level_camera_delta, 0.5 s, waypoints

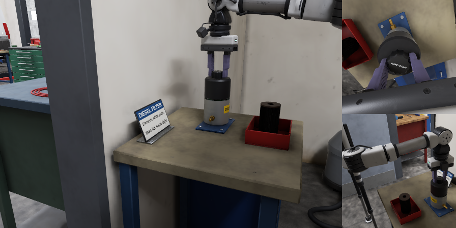R 156 140 908, 0 100 0, -82 0 58, 41. Base. Camera 324, 0 30 96, 100 1 0

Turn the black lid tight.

R500500500500538500490 B500500500
